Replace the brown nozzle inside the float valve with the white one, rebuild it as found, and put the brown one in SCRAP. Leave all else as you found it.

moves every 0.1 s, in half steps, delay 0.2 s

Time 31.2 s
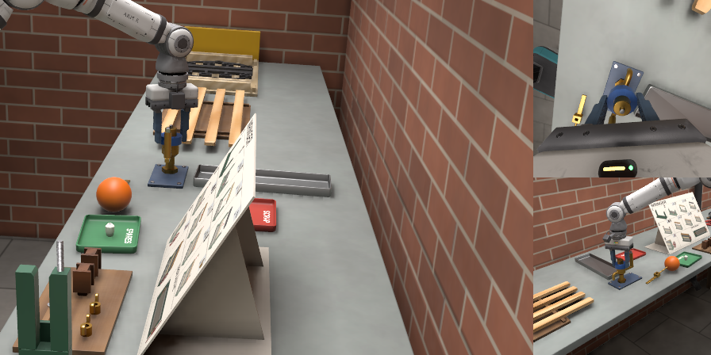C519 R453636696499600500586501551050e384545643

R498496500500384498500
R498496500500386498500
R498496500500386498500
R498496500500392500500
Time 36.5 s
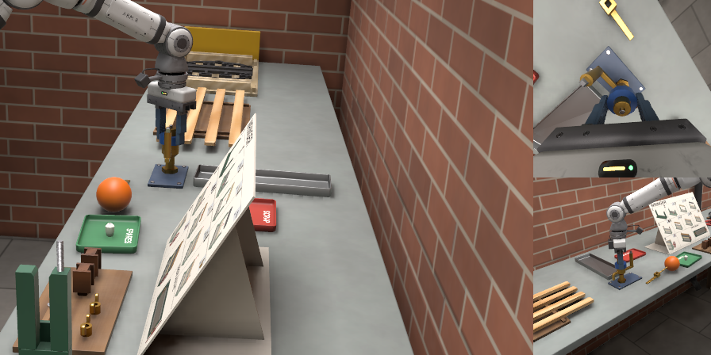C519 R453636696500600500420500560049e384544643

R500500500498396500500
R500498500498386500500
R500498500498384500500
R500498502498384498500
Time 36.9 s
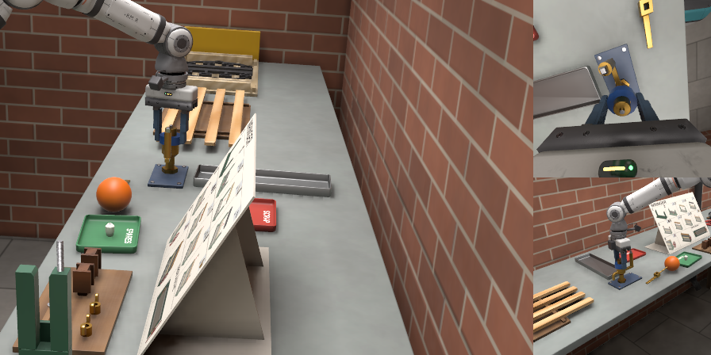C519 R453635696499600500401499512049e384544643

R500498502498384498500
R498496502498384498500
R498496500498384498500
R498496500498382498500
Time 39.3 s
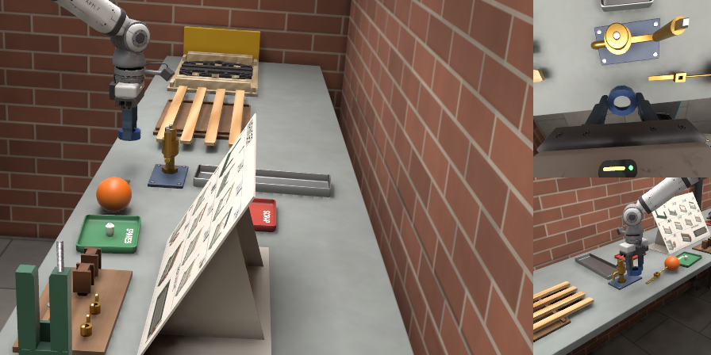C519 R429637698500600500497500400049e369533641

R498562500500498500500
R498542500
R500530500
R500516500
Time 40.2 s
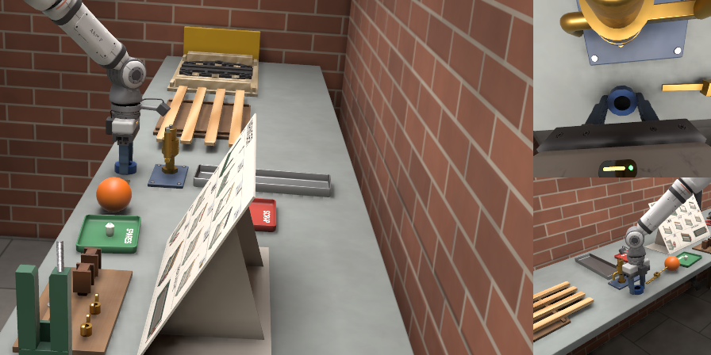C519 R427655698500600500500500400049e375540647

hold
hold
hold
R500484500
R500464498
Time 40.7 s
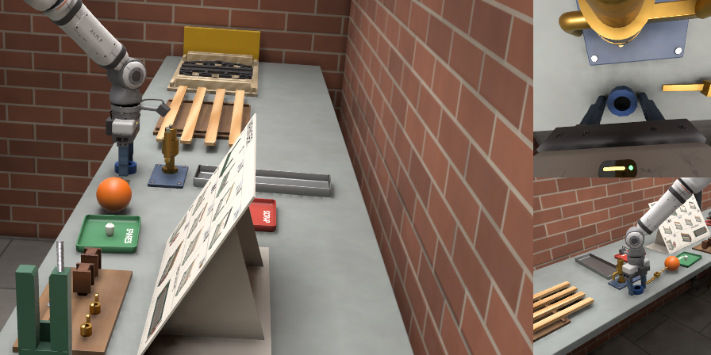C519 R427656698500600500500500400061e375540647

R502442498
R508432500
R523420499
R538414496500500500481
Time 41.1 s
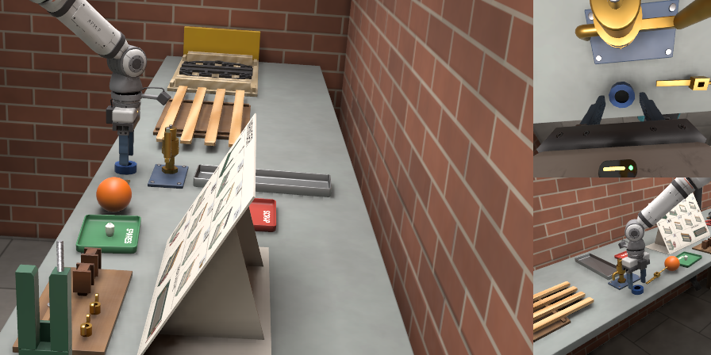C519 R428647697500600500500500400061e373537645

R558420496
R575436496
R583456496
R581468495
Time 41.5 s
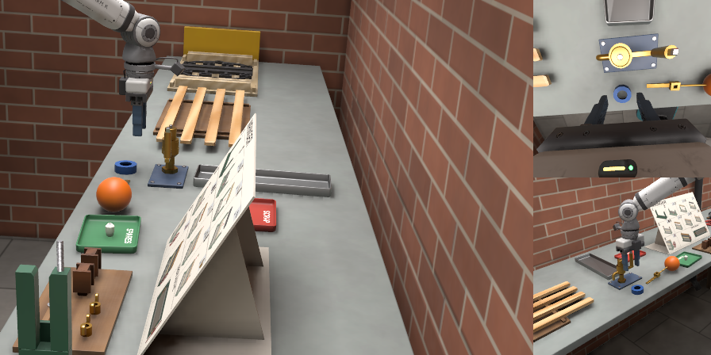C519 R437630697500600500500500400047e372534641

R560486497
R539502498
R518524500
R506540499
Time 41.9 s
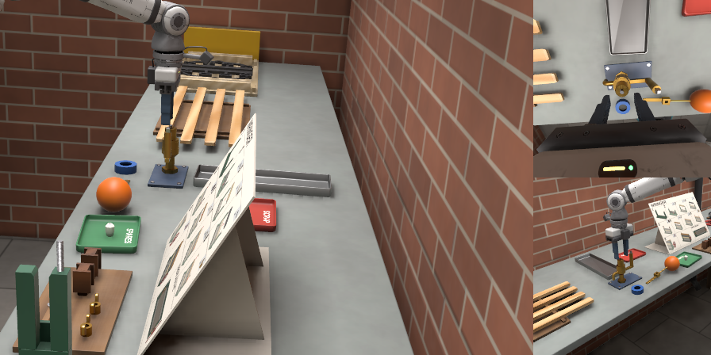C519 R451624696499600500500500400042e380540641

R500542500
R498532500
R498518500
hold
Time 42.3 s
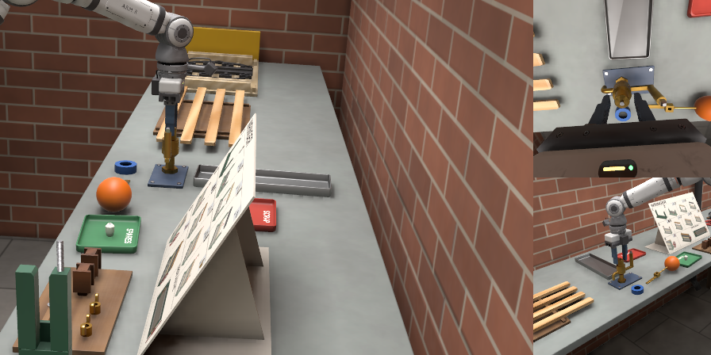C519 R453631696500600500500500400042e383543643

hold
R500502500500500500460
R500502500500500500460
R500502500500500500460
R500502500500500500466
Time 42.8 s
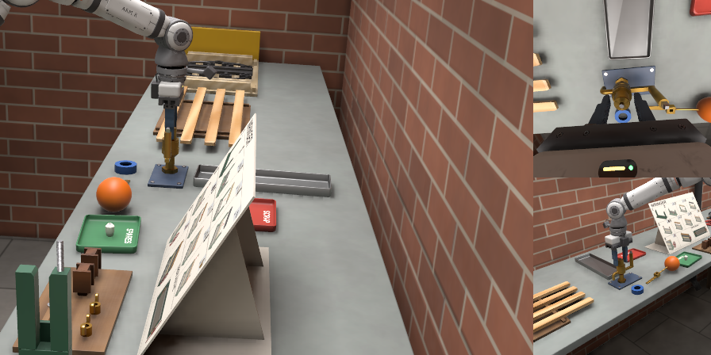C519 R453632696500600500500500400042e383543643

hold
hold
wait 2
R500486500
R498468502
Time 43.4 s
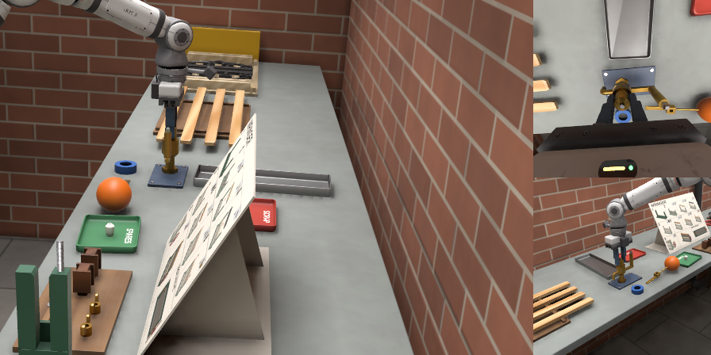C519 R453632696500600500500500400026e383544643

R492460507
R484464515
R468484534
R452504551
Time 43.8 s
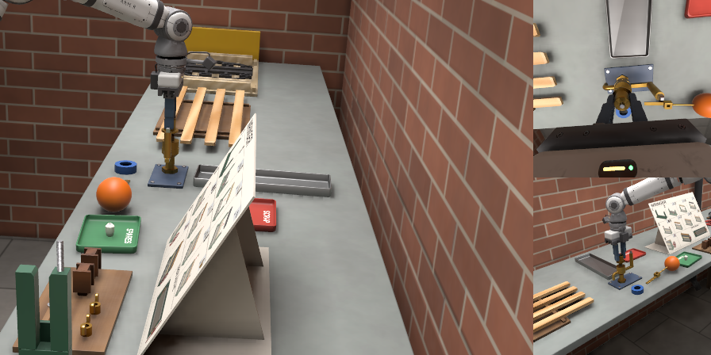C519 R452626697500600500500500400026e382542642

R441526563
R438540566
R443556561
R451568553
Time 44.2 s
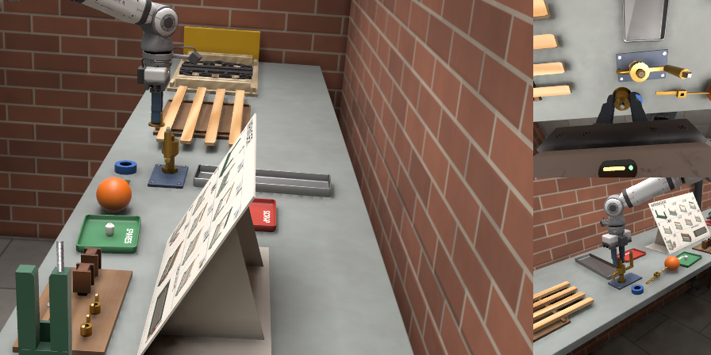C519 R442627708500600500500500400026e377541646

R465582539
R476584525
R487574512
R495554505
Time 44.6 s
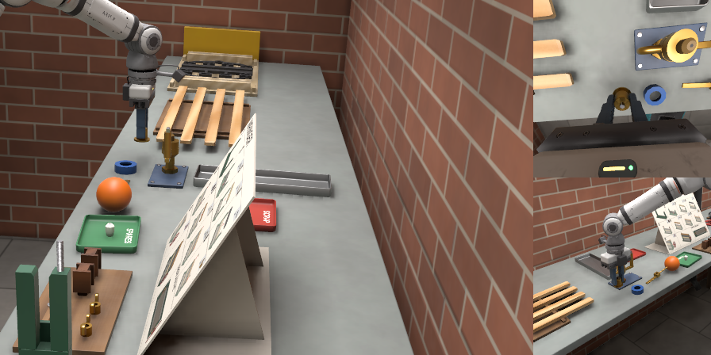C519 R433642718500600500500500400026e376545654

R498538502
R500526500
R500514500
R500506500
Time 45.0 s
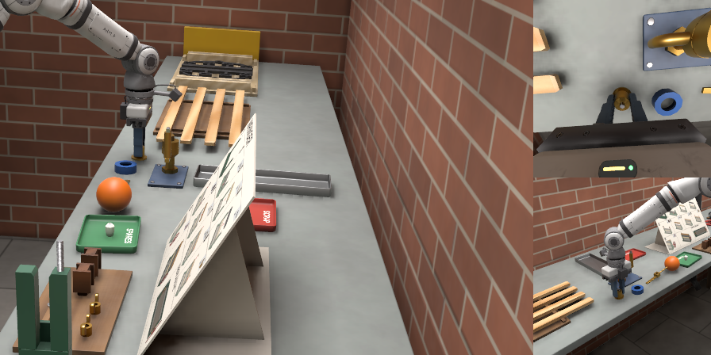C519 R432653719500600500500500400026e377550657

hold
hold
R500504500500500500512
hold
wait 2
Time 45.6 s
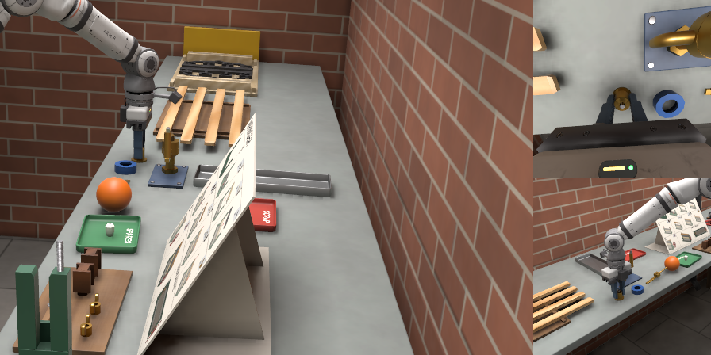C519 R432653719500600500500500400026e378550658

hold
hold
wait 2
R500482500
R500462498
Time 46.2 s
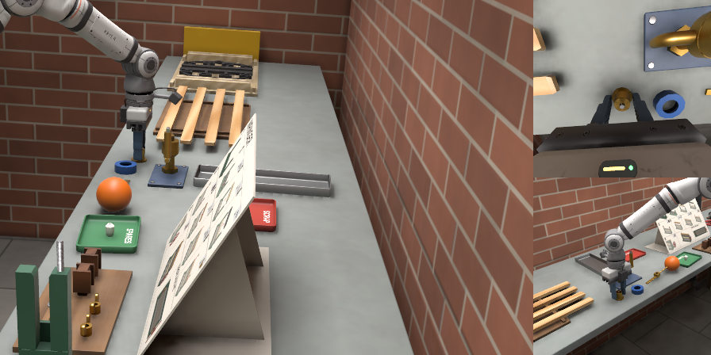C519 R432654719500600500500500400038e378551658

R504444493
R512440484500500500493
R532434468
R549432447
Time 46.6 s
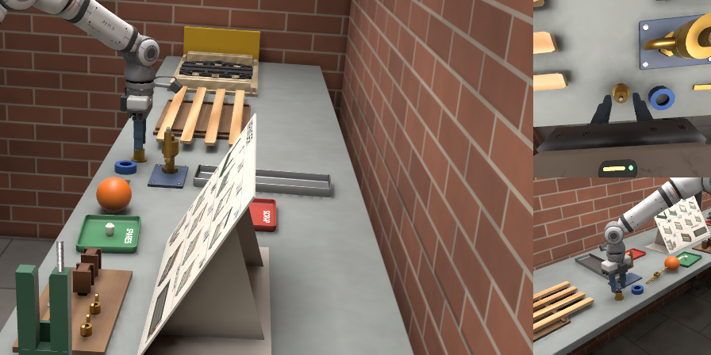C519 R432645718500600500500500400038e376548656

R562436434
R565444430
R562460434
R556478441
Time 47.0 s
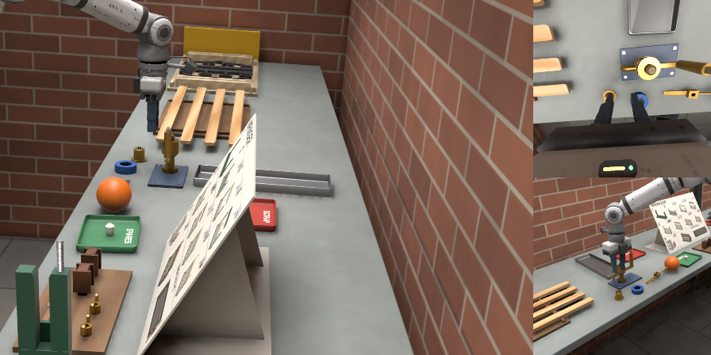C519 R443631707500600500500500400031e377543648

R538506459
R519532480
R505542495
R500536500
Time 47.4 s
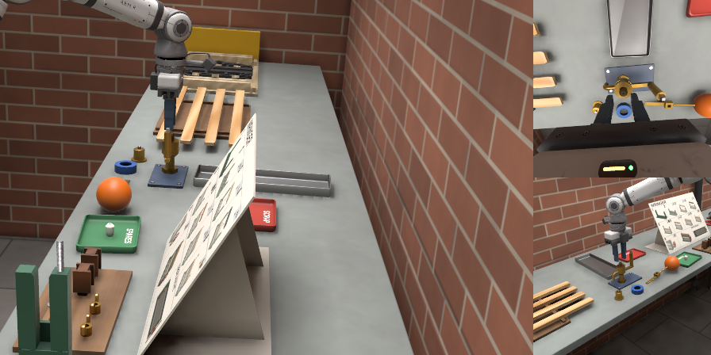C519 R453628697499600500500500400031e382542643

R500520500
hold
hold
R500502500500500500469
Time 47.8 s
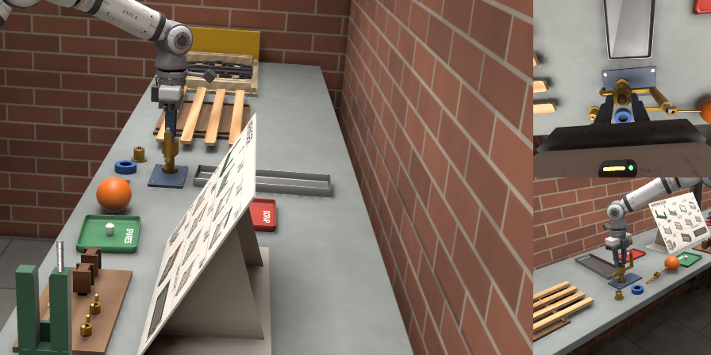C519 R453634696500600500500500400031e383544643

hold
hold
hold
hold
hold
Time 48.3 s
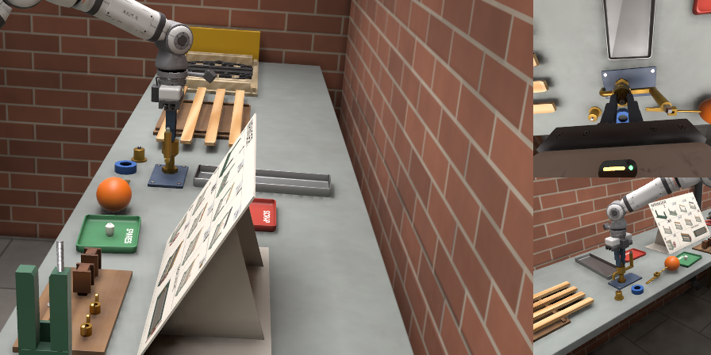C519 R453634696500600500500500400016e383544643

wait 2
R500482500
R503464495
R520456474
R539462451
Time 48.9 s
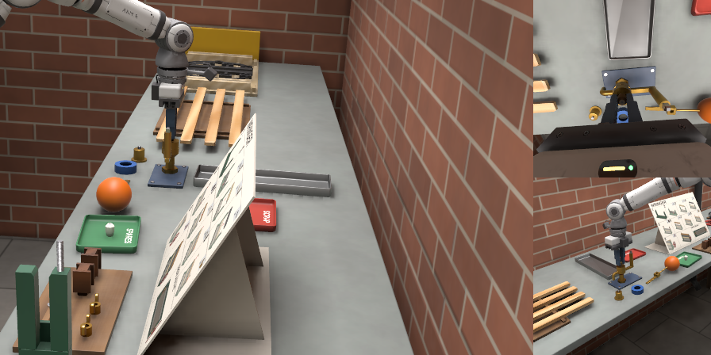C519 R453631696500600500500500400015e383544643

R557474429
R565484418
R568492413
R571498411
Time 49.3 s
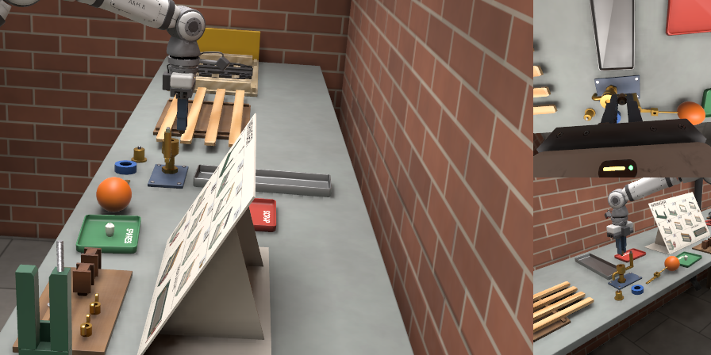C519 R462624685499600500500500400015e385542638

R571500411
R571498411
R571498411
R571500411
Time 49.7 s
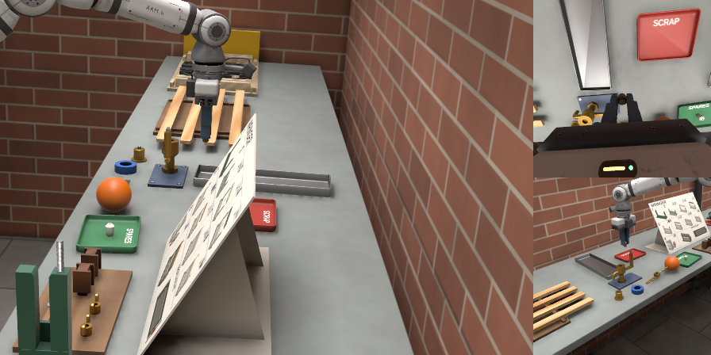C519 R477623667499600500500500400015e393546630

R568510413
R566524416
R559546429
R547566443
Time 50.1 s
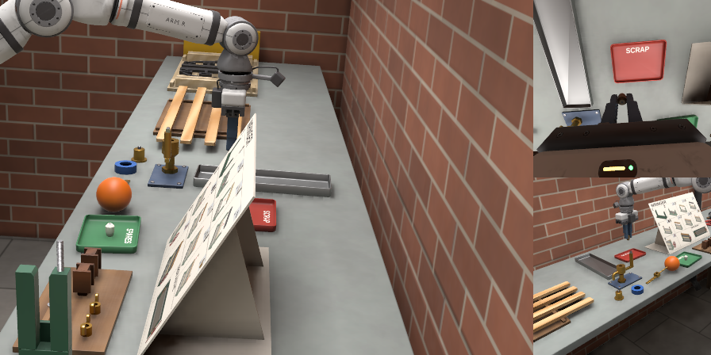C519 R491624649499600501500501400015e402553623

R528566465
R512554484
R503534497
R500520500
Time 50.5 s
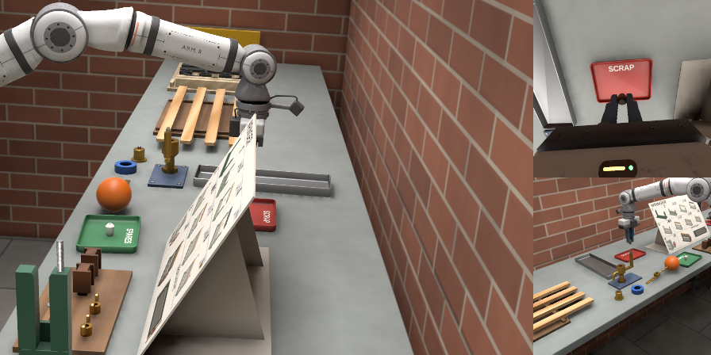C519 R500635638499600501500501400015e410563618

R500508500
R498504500
hold
R500502500
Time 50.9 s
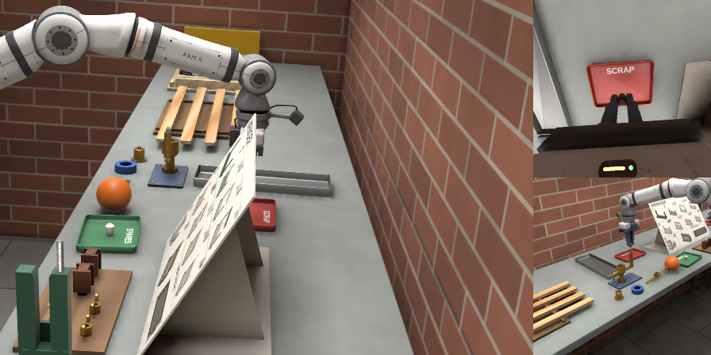C519 R500639638500600500500500400015e411565618

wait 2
R498520500
R498538500
R500552500
R500552502
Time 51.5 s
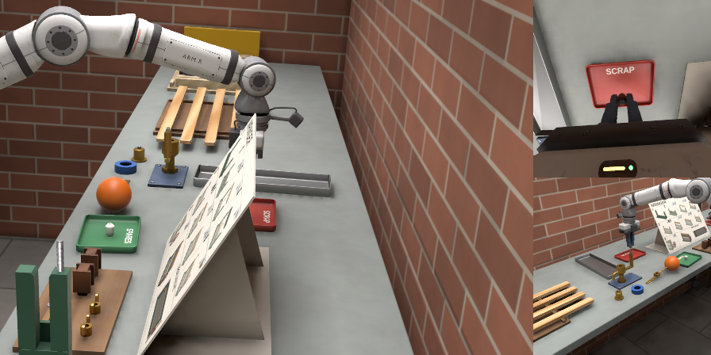C519 R500642638500600500500500400015e411565618

R500546502
R500532500
R500518500
hold
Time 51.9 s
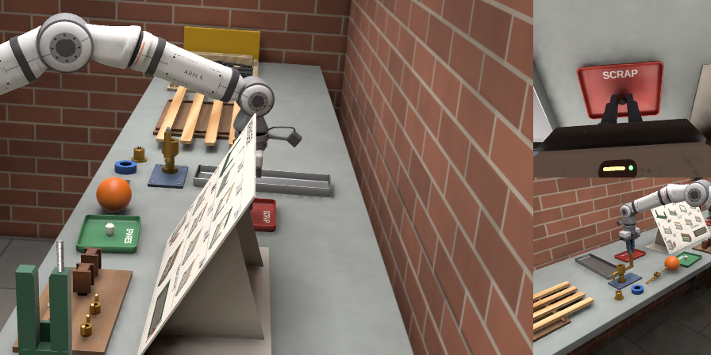C519 R500651638500600500500500400015e412568618

hold
hold
R500502500500500500512
hold
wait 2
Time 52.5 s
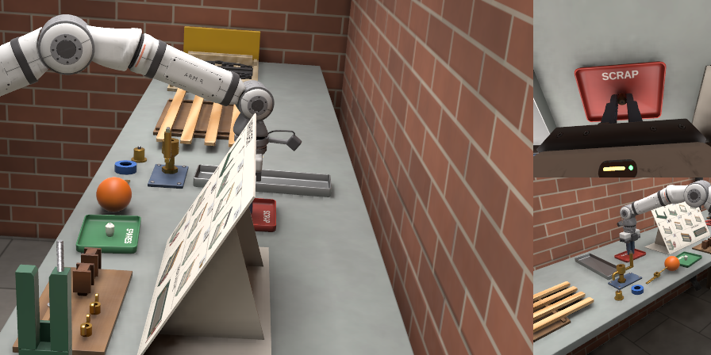C519 R500652638500600500500500400015e413569618

hold
hold
R498484500500500500504
R496468499
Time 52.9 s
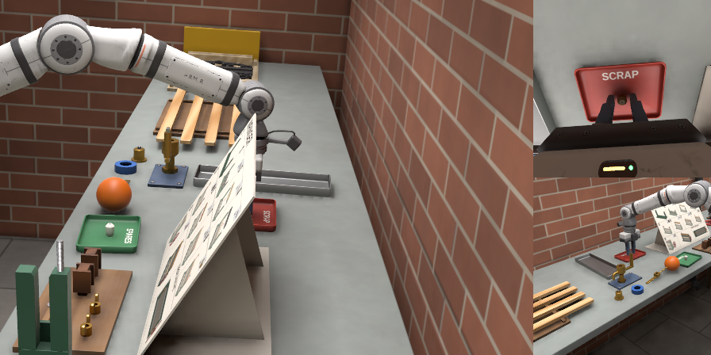C519 R500652638500600500500500400027e413569618

R482464496
R465474492
R437482488
R411484485
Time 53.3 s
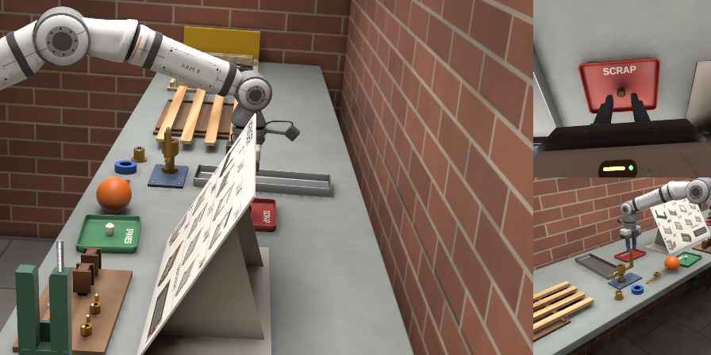C519 R498647638500600500500500400031e411565618

R396488481
R392490478
R396494471
R398494463
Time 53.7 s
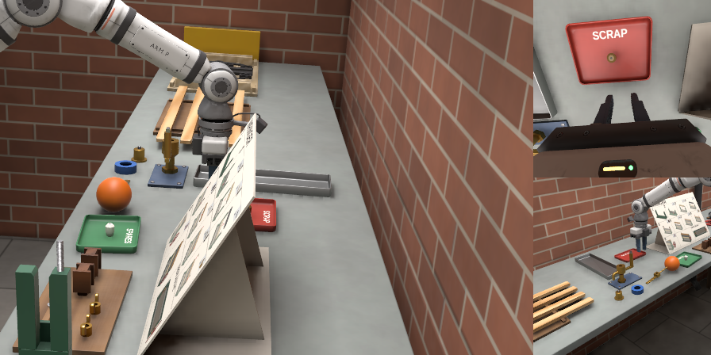C519 R480643634500600500500500400031e399548616

R402494454
R405494446
R414494436
R420496427
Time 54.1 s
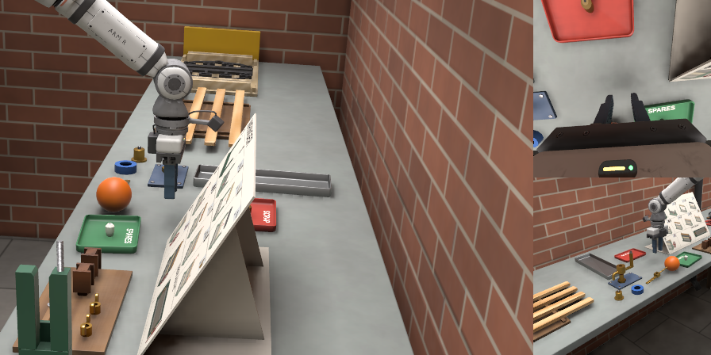C519 R459642626500600500500500400031e385533611

R425496424
R427498424
R440502436
R453506451
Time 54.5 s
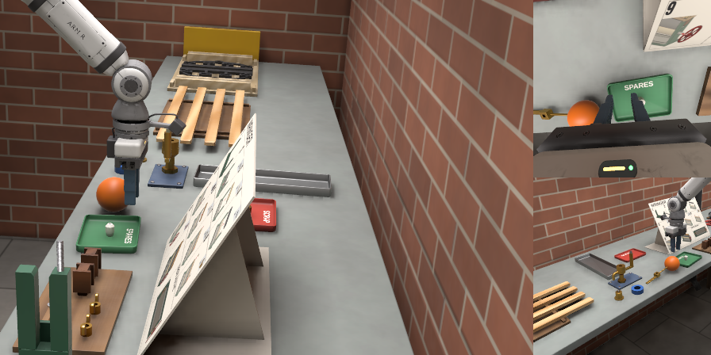C519 R442640611500600501500501400031e372524604

R472508469
R483508482
R493506492
R498506498
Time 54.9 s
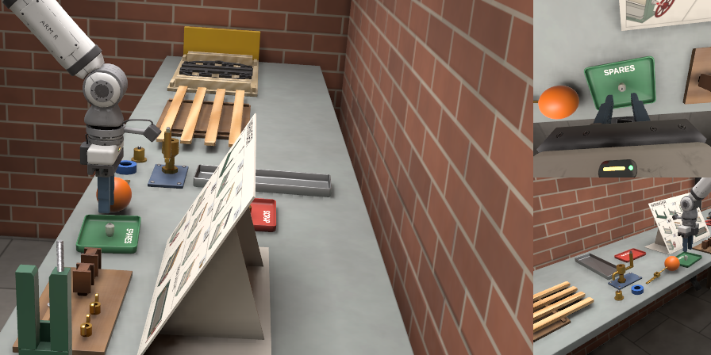C519 R434641602500600501500501400031e365521600

R500504500
hold
hold
R509508504
R519518508
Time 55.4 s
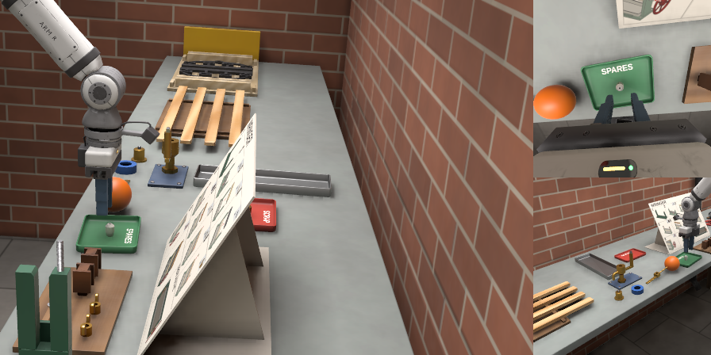C519 R433642601500600500500500400031e365521600

R515536507
R505548503
R500544500
R500532500
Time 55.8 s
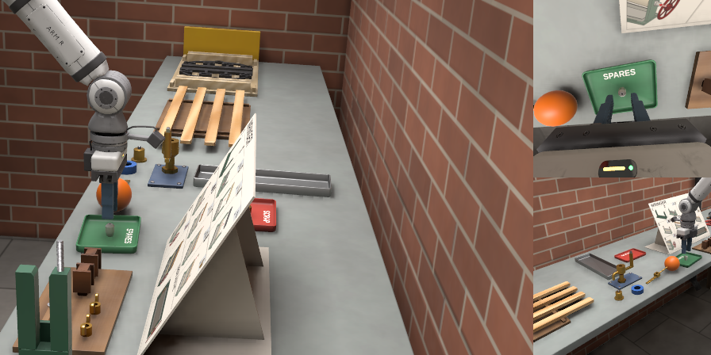C519 R436645602500600500500500400031e369523600

R500518500
hold
R500502500
R500500500500500500469
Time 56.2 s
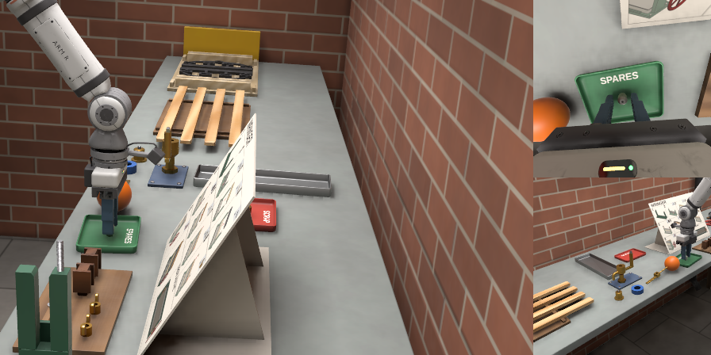C519 R436652602500600500500500400031e373525600

hold
R500502500
hold
hold
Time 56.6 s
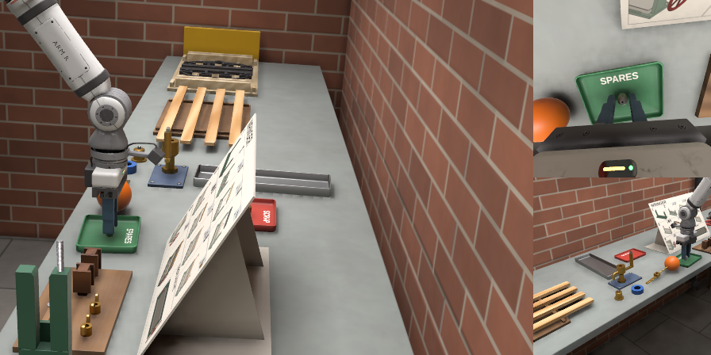C519 R436652602500600500500500400020e373525600

hold
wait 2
R500484500
R500462502
R501438506
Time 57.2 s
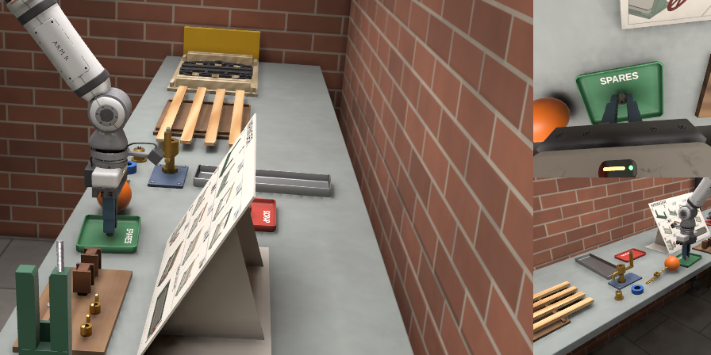C519 R436652602500600500500500400015e373525600

R501424513
R506414530
R509414551
R514430575
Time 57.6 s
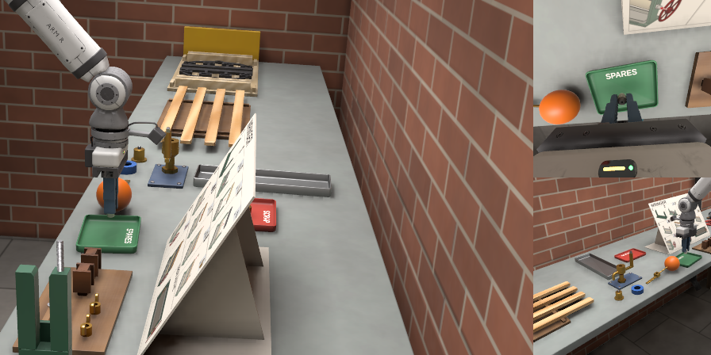C519 R436640604500600500500500400015e366521601

R517448590
R519466600
R520478605
R521484607
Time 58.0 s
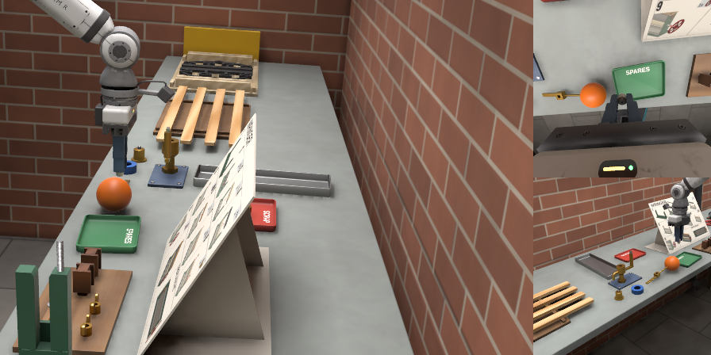C519 R439625618500600500500500400015e360519605

R521486607
R521486609
R521486607
R519486607
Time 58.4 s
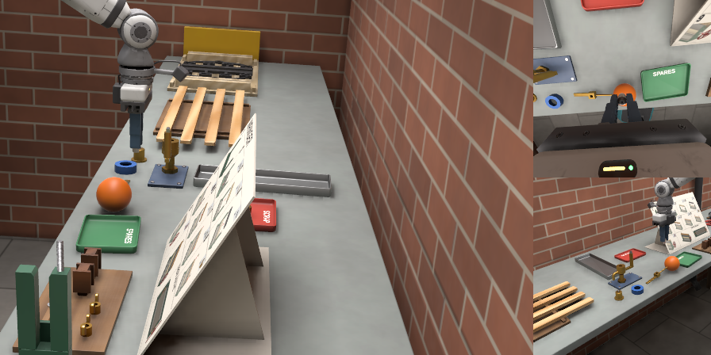C519 R443620640499600500500500400015e364521613

R519486607
R521486607
R521486607
R521494607
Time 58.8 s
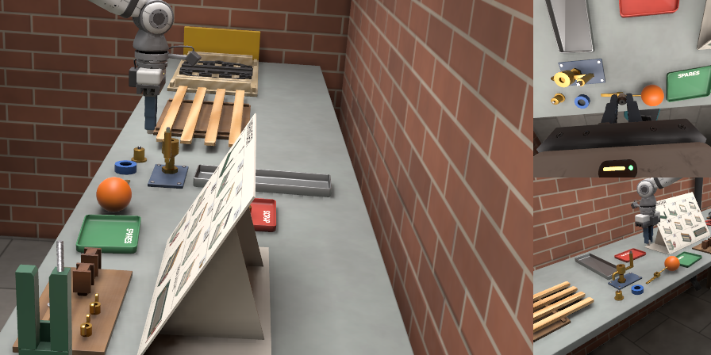C519 R447617662499600500500500400015e370526622

R519506607
R518530594
R514552577
R510562549
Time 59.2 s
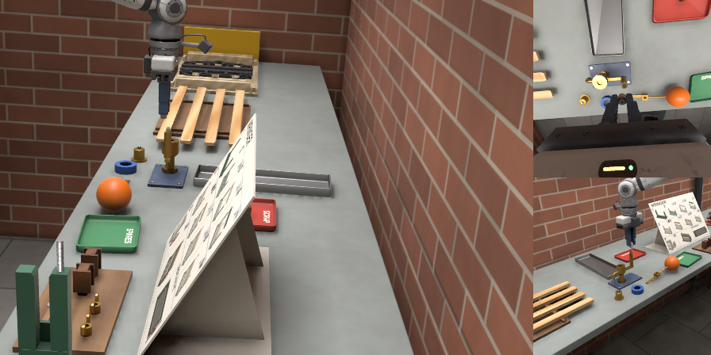C519 R451615685499600500500500400015e377534634

R505560526
R501544506
R500526500
R500514500
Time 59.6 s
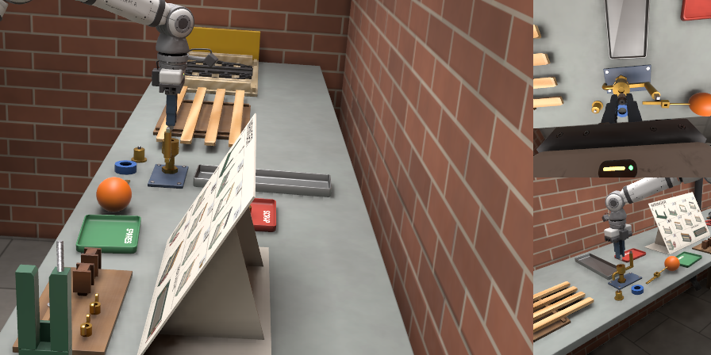C519 R453626696499600500500500400015e382542642

R500508500
hold
hold
hold
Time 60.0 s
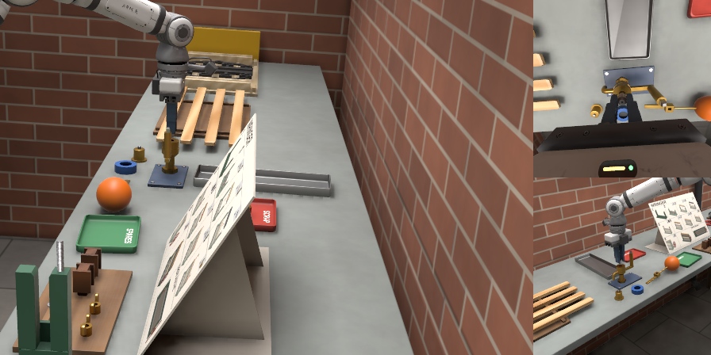C519 R453630696500600500500500400015e383543643

R500508500
R500516500
R498518500
R500516500
R500514500
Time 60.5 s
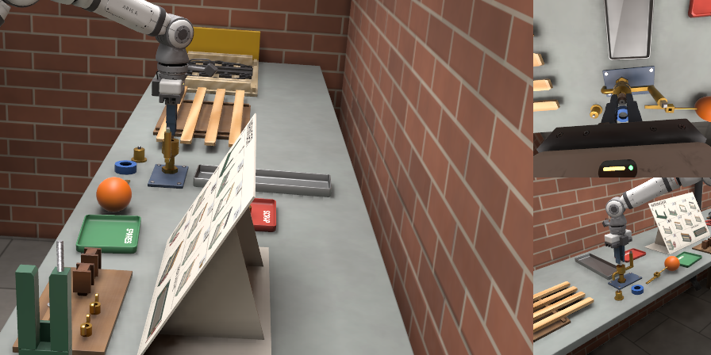C519 R453631696499600500500500400015e383544643

R500514500
R500510500
hold
hold
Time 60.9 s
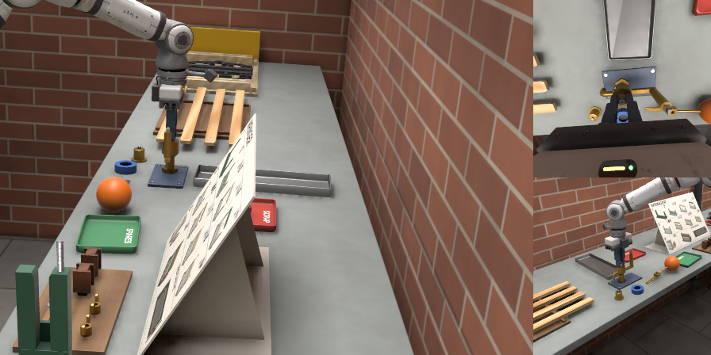C519 R453634696500600500500500400015e384544643

R498506500500500500512
hold
hold
hold
hold
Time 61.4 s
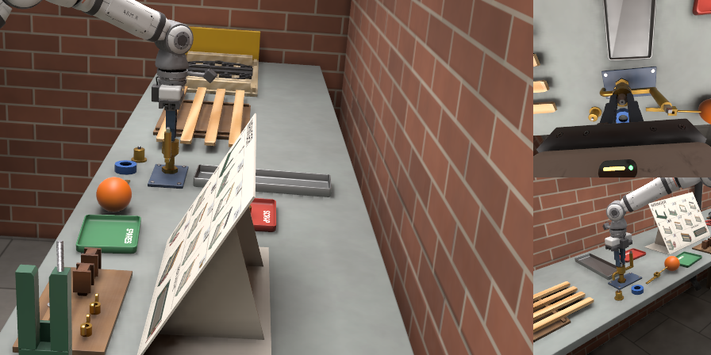C519 R453634696500600500500500400022e384544643

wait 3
R500482500500500500515
R498464502
R487462513
R471476530
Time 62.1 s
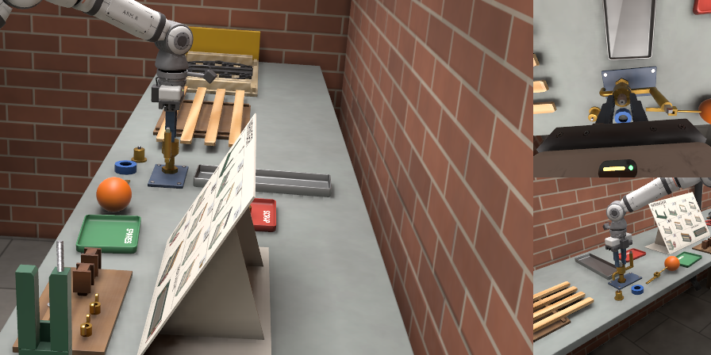C519 R453633696500600500500500400027e383544643

R451500555
R435522570
R428540574
R433550571
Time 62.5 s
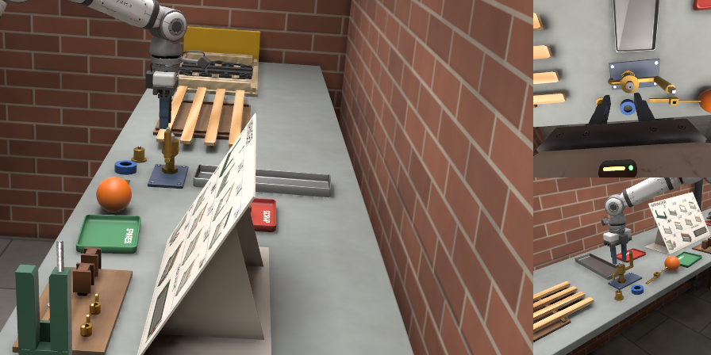C519 R448628702500600500500500400042e380542645

R449552554
R465548537
R482534517
R492522507
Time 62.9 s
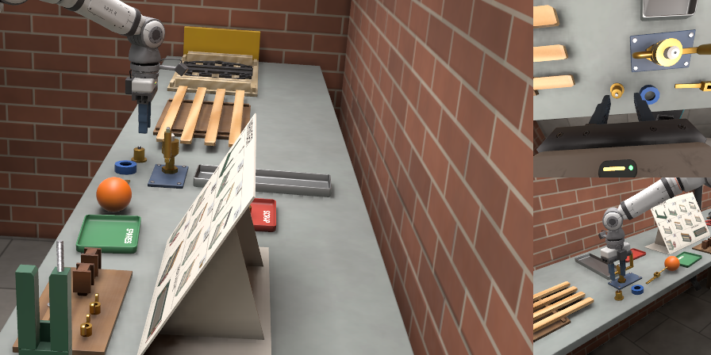C519 R434637716500600500500500400042e375545653

R498512502
R500508500
R500504500
hold
